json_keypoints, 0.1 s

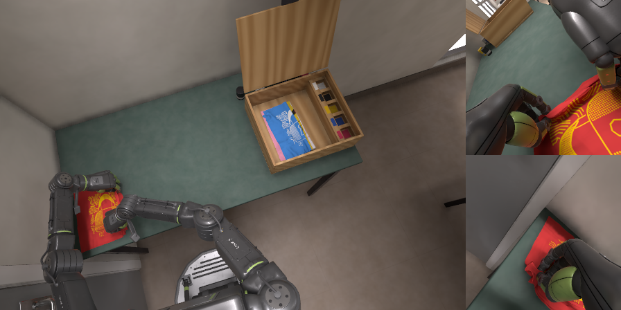R 409 256 14, 2 0 -100, -9 100 0, 0, tips 18 50 119, 21 62 124, 5 43 123, -12 51 122, -28 53 109. L 567 266 15, 0 0 -100, -5 100 0, 0, tips 19 -49 120, 28 -57 126, 4 -45 122, -12 -47 122, -27 -49 110. Base. Camera 173 -168 1194, 32 -6 -95, -28 -96 -3
{"right": {"points": [406.6, 256.2, 133.6, 409.9, 246.1, 13.7, 408.1, 266.1, 13.6], "thumb": [18.0, 50.5, 119.4], "index": [21.0, 62.4, 124.0], "middle": [4.8, 43.1, 123.3], "ring": [-12.3, 50.9, 121.8], "little": [-28.0, 53.3, 109.5]}, "left": {"points": [566.9, 266.3, 135.2, 566.9, 275.7, 15.1, 568.0, 255.8, 15.2], "thumb": [19.4, -49.0, 119.9], "index": [27.6, -56.5, 125.8], "middle": [3.9, -45.2, 122.4], "ring": [-12.4, -46.8, 121.9], "little": [-27.2, -49.3, 109.7]}, "base": [0.0, 0.0, 0.000]}

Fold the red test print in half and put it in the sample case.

{"right": {"points": [406.8, 255.4, 132.1, 410.2, 244.2, 12.2, 408.5, 264.2, 12.0], "thumb": [19.1, 68.8, 109.0], "index": [20.2, 49.2, 119.7], "middle": [4.9, 38.0, 120.0], "ring": [-12.3, 50.8, 121.8], "little": [-27.9, 53.7, 109.5]}, "left": {"points": [565.2, 267.5, 132.3, 564.5, 278.1, 12.4, 565.5, 258.0, 12.3], "thumb": [19.5, -69.7, 108.1], "index": [19.9, -37.4, 116.8], "middle": [4.6, -41.5, 120.2], "ring": [-12.3, -47.5, 121.9], "little": [-27.0, -49.2, 109.7]}}
